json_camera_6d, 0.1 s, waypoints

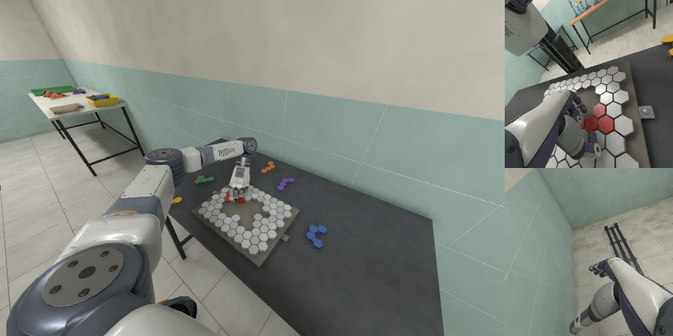R 596 293 38, 52 19 84, 48 74 -47, 96, tips 15 -12 123, 21 106 124, 4 106 125, -13 107 122, -28 104 102. L -74 121 729, -8 80 59, 16 -58 80, 25, tips 16 -19 107, 16 -74 108, 6 -44 70, -10 -41 61, -21 -39 56. Base. Head 37 35. Camera 550, 0 -81 -58
{"right": {"position": [0.596, 0.293, 0.038], "rotation": [0.707, -0.645, -0.291, 0.485, 0.741, -0.465], "gripper": 0.096, "thumb": [0.015, -0.012, 0.123], "index": [0.021, 0.106, 0.124], "middle": [0.004, 0.106, 0.125], "ring": [-0.013, 0.107, 0.122], "little": [-0.028, 0.104, 0.102]}, "left": {"position": [-0.074, 0.121, 0.729], "rotation": [-0.984, -0.161, 0.077, 0.158, -0.576, 0.802], "gripper": 0.025, "thumb": [0.016, -0.019, 0.107], "index": [0.016, -0.074, 0.108], "middle": [0.006, -0.044, 0.070], "ring": [-0.010, -0.041, 0.061], "little": [-0.021, -0.039, 0.056]}, "base": [0.000, 0.000, 0.000], "head": [0.648, 0.619]}

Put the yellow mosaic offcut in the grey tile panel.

{"right": {"position": [0.596, 0.293, 0.038], "rotation": [0.706, -0.645, -0.291, 0.485, 0.741, -0.465], "gripper": 0.096, "thumb": [0.015, -0.012, 0.123], "index": [0.021, 0.106, 0.124], "middle": [0.004, 0.106, 0.125], "ring": [-0.013, 0.107, 0.122], "little": [-0.028, 0.104, 0.102]}, "left": {"position": [-0.134, 0.105, 0.718], "rotation": [-0.996, -0.020, -0.083, -0.056, -0.581, 0.812], "gripper": 0.025, "thumb": [0.016, -0.019, 0.107], "index": [0.016, -0.075, 0.108], "middle": [0.006, -0.044, 0.073], "ring": [-0.010, -0.039, 0.064], "little": [-0.021, -0.039, 0.057]}, "base": [0.000, 0.000, 0.000], "head": [0.643, 0.619]}
